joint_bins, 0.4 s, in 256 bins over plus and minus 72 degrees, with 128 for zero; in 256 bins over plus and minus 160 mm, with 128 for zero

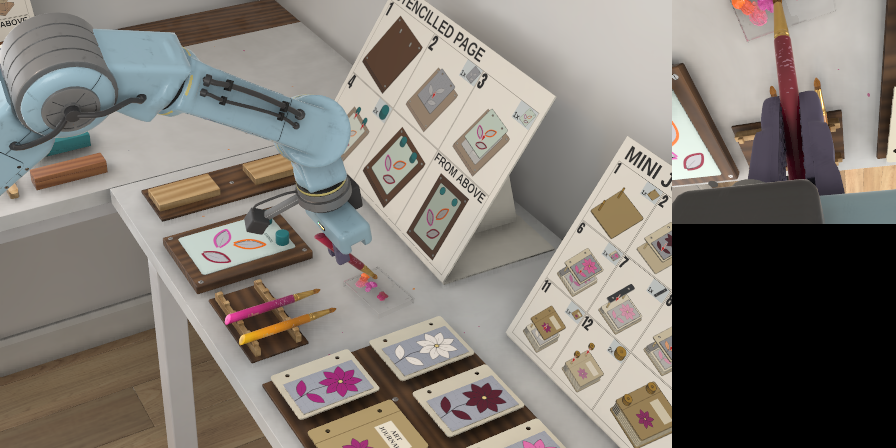R joints 26 42 25 86 -34 52 -7, 662 -103 100, 20 0 -98, -3 -100 -1, 10. Torso joints 445. Camera 87 -1064 935, 42 70 -58, 86 -50 2

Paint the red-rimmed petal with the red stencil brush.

122 140 123 98 119 169 106 2 128
